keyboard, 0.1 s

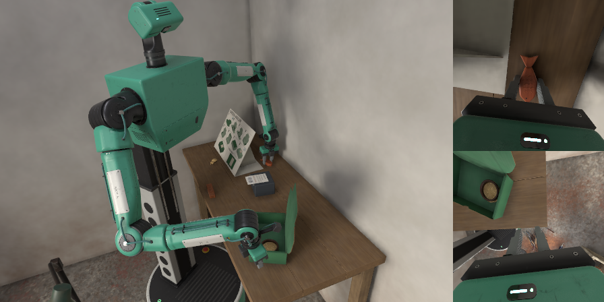R 31 838 688, 13 98 17, 41 10 -91, 28. L 170 1001 1571, -10 98 15, 94 4 33, 37. Base. Camera 1016, -5 50 87, 100 9 0

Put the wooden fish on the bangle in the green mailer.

L> a1 r3 w1 x37
